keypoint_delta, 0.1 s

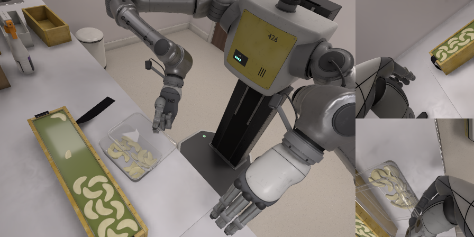R 9 530 429, -22 6 -97, 8 100 5, 0, tips 19 44 122, 19 58 123, 7 49 68, -11 47 61. L 185 423 187, 0 100 0, 77 0 64, 104, tips 9 10 133, 25 -112 135, 7 -113 135, -11 -113 131. Camera 632, 11 74 67, 99 -14 0

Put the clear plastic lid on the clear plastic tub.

R477501512504495498506504499t500504498i501497499m500500501r500499501 L500500500500500500501500499
